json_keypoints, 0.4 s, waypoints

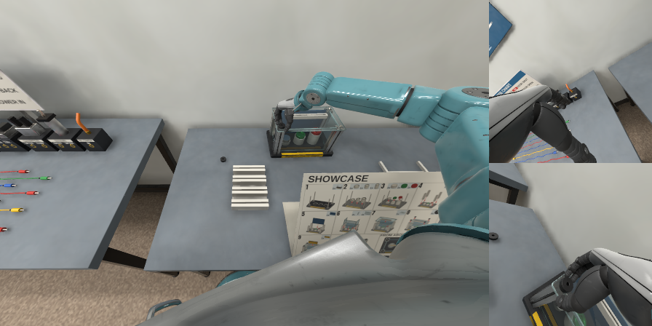R 574 -353 962, -1 -1 -100, 100 6 -1, 37, tips 15 21 125, 24 72 125, 6 72 126. L 423 377 1213, 0 0 -100, -100 0 0, 96, tips 15 12 123, 21 -106 124, 4 -106 125. Base. Head -20 52. Camera 127 -26 1391, 58 -21 -79, -34 -94 0
{"right": {"points": [575.7, -351.4, 1081.6, 546.0, -354.3, 962.0, 602.5, -350.8, 961.3], "thumb": [14.9, 20.8, 124.7], "index": [23.7, 72.4, 125.4], "middle": [6.1, 72.2, 125.6]}, "left": {"points": [423.5, 377.3, 1332.8, 365.3, 377.0, 1212.9, 481.3, 376.9, 1212.7], "thumb": [15.2, 12.0, 123.1], "index": [21.2, -105.7, 124.2], "middle": [4.1, -106.2, 125.3]}, "base": [0.0, 0.0, 0.000], "head": [-0.347, 0.906]}

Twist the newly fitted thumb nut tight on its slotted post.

{"right": {"points": [576.8, -353.1, 1083.2, 554.4, -371.3, 963.4, 597.9, -335.8, 963.0], "thumb": [15.1, 20.9, 124.7], "index": [23.4, 71.7, 125.4], "middle": [6.1, 72.3, 125.5]}, "left": {"points": [423.6, 377.5, 1332.6, 365.4, 377.3, 1212.7, 481.4, 377.2, 1212.5]}}
